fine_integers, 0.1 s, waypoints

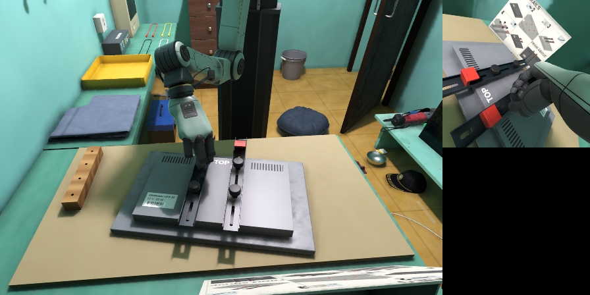R 576 -31 106, -1 0 -100, 84 54 0, 17, tips 18 37 148, 31 74 149, 8 73 149, -13 49 73. Base. Camera 1128 142 595, -76 -16 -62, -20 98 -1
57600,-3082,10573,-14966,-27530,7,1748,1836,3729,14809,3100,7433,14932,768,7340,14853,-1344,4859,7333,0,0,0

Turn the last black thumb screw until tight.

57610,-3030,10592,-20919,-23471,22,351,2238,5321,14316,2901,6562,14660,766,6729,14664,-1347,4990,6933,-26,2,-9
